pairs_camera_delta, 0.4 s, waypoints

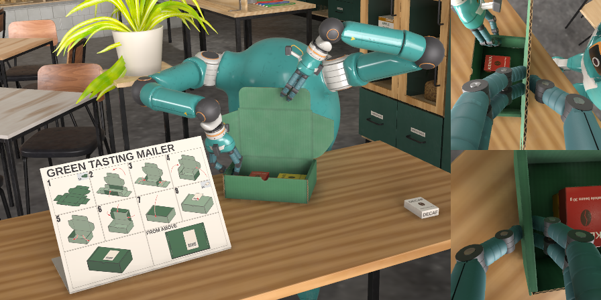R 13 67 2066, 27 78 57, 94 -7 -35, 3, tips 0 -10 144, 12 10 147, -12 10 146. L 187 -169 2031, -49 74 46, 26 -38 89, 0, tips 0 8 145, 12 -6 146, -12 -6 147. Base. Camera 1608, -5 -94 -34

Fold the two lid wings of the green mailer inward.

R: position x=+0 y=+0 z=+0 grip=-3 thumb thumb_x=+0 thumb_y=+23 thumb_z=-14 index index_x=+0 index_y=-21 index_z=-10 middle middle_x=+0 middle_y=-19 middle_z=-9 | L: position x=-1 y=+1 z=-3 rotation rx=+14.5 ry=+0.6 rz=-4.0 thumb thumb_x=+0 thumb_y=-25 thumb_z=-15 index index_x=+0 index_y=+19 index_z=-10 middle middle_x=+0 middle_y=+22 middle_z=-11 | base forward=+0 left=+0 turn_left=+0.0
